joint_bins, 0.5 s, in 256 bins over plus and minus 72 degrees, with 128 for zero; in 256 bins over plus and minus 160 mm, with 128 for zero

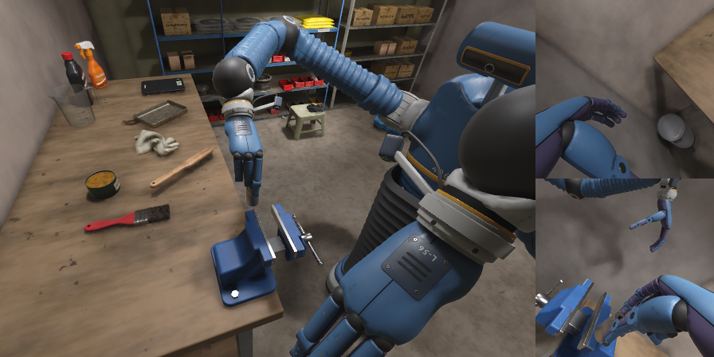R joints -44 136 65 94 139 -47 -32, 782 -138 1105, 8 18 -98, 37 91 20, 13, tips 16 22 146, 14 63 142, 6 38 69, -9 35 58. L joints 104 31 -54 84 60 -103 41, 855 189 1191, 0 0 -100, -100 0 0, 116, tips 15 27 139, 23 -111 142, 6 -111 142, -10 -112 137. Torso joints 220. Camera 1007 224 1506, -45 -61 -66, -82 57 3

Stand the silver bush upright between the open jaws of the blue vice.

122 136 133 128 131 129 121 0 127 128 127 128 128 128 128 128 127 128 128 128 128 128 128 128 128 128 128 255 128 128 128 128 128 128 128 128 128 128 128 128 128
